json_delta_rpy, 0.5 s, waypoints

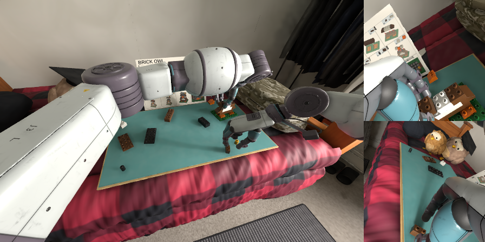R 525 -266 79, 3 8 -100, 38 92 8, 14, tips 21 34 153, 23 82 154, 8 54 93. L 771 -318 111, 0 2 -100, -97 -24 0, 26, tips 22 -34 153, 34 -81 154, 10 -80 154. Camera 263 -13 480, 73 -12 -68, -16 -99 0

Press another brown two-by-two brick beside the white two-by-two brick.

{"right": {"position": {"x": 0.0, "y": 0.0, "z": 0.1}, "thumb": {"thumb_x": 0.1, "thumb_y": -0.3, "thumb_z": 0.0}, "index": {"index_x": -0.2, "index_y": 0.5, "index_z": 0.1}, "middle": {"middle_x": -0.1, "middle_y": -0.1, "middle_z": 0.7}}, "left": {"position": {"x": 0.4, "y": -2.3, "z": -13.7}, "grip": 0.10, "thumb": {"thumb_x": 1.5, "thumb_y": -20.4, "thumb_z": -5.7}, "index": {"index_x": -1.1, "index_y": 8.6, "index_z": -2.5}, "middle": {"middle_x": -2.0, "middle_y": 12.0, "middle_z": -5.0}}}
